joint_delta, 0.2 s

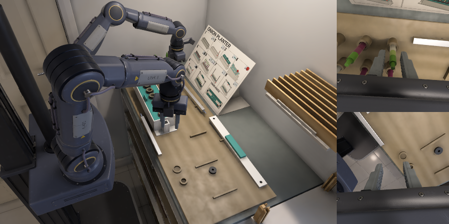R joints -16 11 -1 111 -21 65 -34, 382 -179 213, -1 0 -100, 86 -51 0, 38. L joints 10 53 7 59 -27 69 5, 616 293 94, -1 -1 -100, 1 -100 1, 29. Torso joints 582. Base. Camera 144 -745 854, 28 67 -69, 93 -38 0

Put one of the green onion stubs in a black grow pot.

L500501500499500501499497 B500500500
